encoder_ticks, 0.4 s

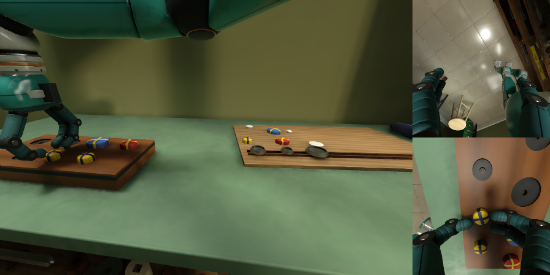R joints 103 28 -69 60 82 -89 97, 600 -20 49, 0 0 -100, 72 -69 0, 27, tips 0 -23 129, 12 22 130, -12 21 130. L joints -43 96 101 119 -61 115 -48, 272 425 312, 0 1 -100, 12 -99 -1, 126, tips 0 75 145, 12 -74 147, -12 -74 147. Torso joints 410. Base. Head -40 21. Camera 171 -60 198, 72 -60 -36, -64 -77 0
3221,2361,1263,2727,2976,1033,3153,27,0,-23,129,12,22,130,-12,21,130,1561,3138,3196,3400,1359,3360,1503,126,0,75,145,12,-74,147,-12,-74,147,410,0,0,2048,1593,2288

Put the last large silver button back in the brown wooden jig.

3196,2513,1273,2927,3006,1010,3200,44,0,-32,130,12,30,130,-12,29,130,1560,3138,3194,3401,1358,3358,1503,126,0,75,145,12,-74,147,-12,-74,147,411,0,0,2048,1593,2288
